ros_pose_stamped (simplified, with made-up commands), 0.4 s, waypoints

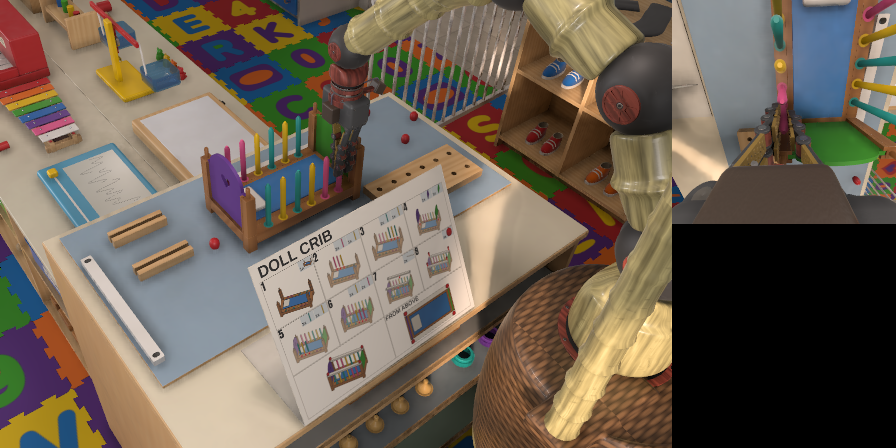R 675 81 126, 0 2 -100, 100 9 1, 10. Base. Camera -225 736 1037, 58 -42 -70, -55 -84 5
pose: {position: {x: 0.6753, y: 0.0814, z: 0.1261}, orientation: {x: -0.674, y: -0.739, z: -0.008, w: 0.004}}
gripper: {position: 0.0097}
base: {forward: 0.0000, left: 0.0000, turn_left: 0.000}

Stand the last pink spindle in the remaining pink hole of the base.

pose: {position: {x: 0.6718, y: 0.0811, z: 0.1083}, orientation: {x: -0.674, y: -0.738, z: -0.002, w: -0.001}}
gripper: {position: 0.0000}
base: {forward: 0.0001, left: -0.0006, turn_left: 0.000}
